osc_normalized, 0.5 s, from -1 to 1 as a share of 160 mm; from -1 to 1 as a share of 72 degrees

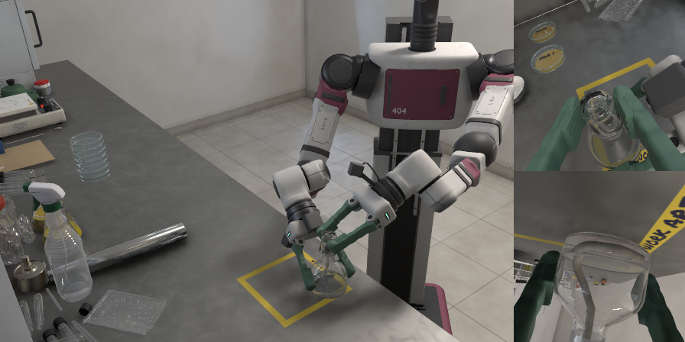R 627 -196 933, 68 45 -57, -55 83 0, 71. L 623 -194 1020, 46 -74 -48, -85 -53 0, 28. Camera 1416 -149 1597, -86 -19 -47, -19 98 -6

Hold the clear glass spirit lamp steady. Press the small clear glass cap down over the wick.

[0.002, 0.005, 0.000, 0.000, 0.000, 0.001, -0.21, -0.003, -0.005, 0.007, 0.000, 0.000, 0.001, 0.98]
